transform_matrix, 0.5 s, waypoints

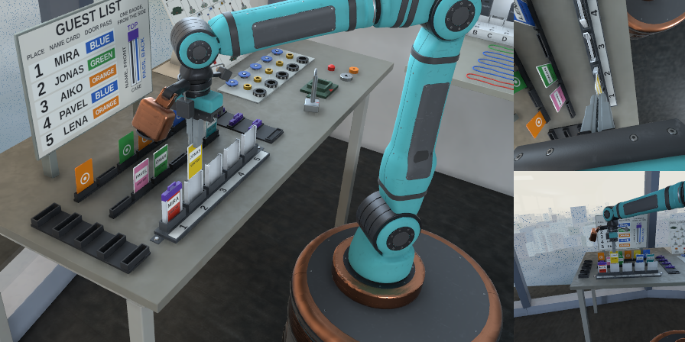R 456 350 963, 0 0 -100, -100 9 0, 1. Camera -102 1331 1666, 32 -76 -57, -91 -42 6
matrix: -0.087 -0.996 -0.003 0.456 -0.996 0.087 -0.001 0.350 0.002 0.003 -1.000 0.963; gripper: 0.001

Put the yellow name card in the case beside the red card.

matrix: -0.087 -0.996 -0.002 0.457 -0.996 0.087 0.000 0.350 0.000 0.002 -1.000 0.929; gripper: 0.000
